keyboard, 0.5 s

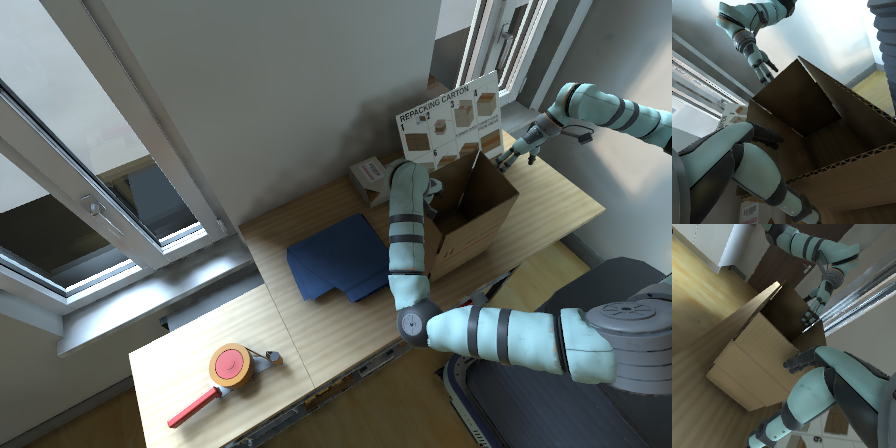R 439 724 649, 0 100 0, -96 0 -28, 81, tips 13 -11 103, 18 88 105, 3 90 105. L 186 725 529, 0 100 0, -72 0 -69, 81, tips 13 10 103, 18 -89 104, 4 -90 105. Base. Camera 983, -6 83 55, 100 7 0

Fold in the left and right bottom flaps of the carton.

R> a30 f8 s17 L> d30 f7 w17
